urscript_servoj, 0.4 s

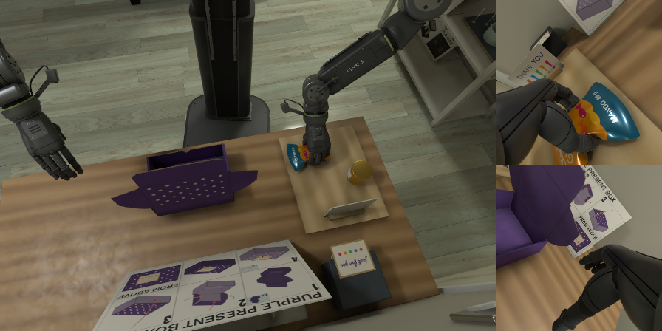R joints 104 68 -118 101 94 -37 -2, 541 -297 1013, 0 0 -100, 84 55 0, 81, tips 13 -10 103, 18 89 104, 3 90 105, -11 90 102, -24 88 86. L joints 75 62 -125 117 11 -57 109, 430 278 824, 0 0 -100, -97 -23 0, 39, tips 13 -10 105, 17 -62 105, 3 -61 105, -11 -57 103, -23 -58 92. Torso joints 788. Base. Camera 839 91 1636, -41 1 -91, -2 100 2
servoj([1.8182, 1.1804, -2.0621, 1.7650, 1.6385, -0.6474, -0.0408]) # right
rq_move(0) # right
set_thumb([0.013, -0.010, 0.103]) # right
set_index([0.018, 0.089, 0.104]) # right
set_middle([0.003, 0.090, 0.105]) # right
set_ring([-0.011, 0.090, 0.102]) # right
set_little([-0.024, 0.088, 0.086]) # right
servoj([1.3135, 1.0749, -2.1762, 2.0403, 0.1916, -0.9934, 1.9062]) # left
rq_move(132) # left
set_thumb([0.013, -0.010, 0.105]) # left
set_index([0.017, -0.062, 0.105]) # left
set_middle([0.003, -0.061, 0.105]) # left
set_ring([-0.011, -0.057, 0.103]) # left
set_little([-0.023, -0.058, 0.092]) # left
set_torso([0.788])
set_base([0.000, 0.000, 0.0000])

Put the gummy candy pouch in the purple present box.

servoj([1.8189, 1.1802, -2.0615, 1.7643, 1.6401, -0.6487, -0.0418]) # right
servoj([1.4662, 1.1978, -2.1464, 2.2313, 0.3093, -0.9164, 1.5118]) # left
rq_move(144) # left
set_thumb([0.012, -0.013, 0.105]) # left
set_index([0.017, -0.061, 0.105]) # left
set_ring([-0.011, -0.056, 0.103]) # left
set_base([0.000, 0.000, 0.0001])
